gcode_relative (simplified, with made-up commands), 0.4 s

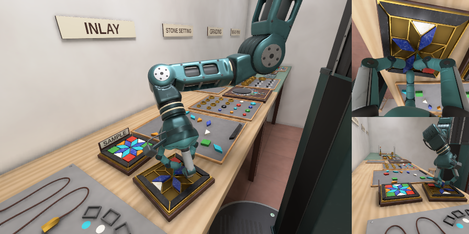R 318 190 35, -8 -4 -100, 58 -82 -1, 19, tips 0 -21 137, 14 8 136, -14 8 136. Base. Camera 226 534 352, 27 -87 -41, -96 -27 -5

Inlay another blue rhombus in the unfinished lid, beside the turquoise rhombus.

G91 G1 X0.1 Y-1.0 Z-3.1 A-0.1 B0.6 C-0.4 S3.6
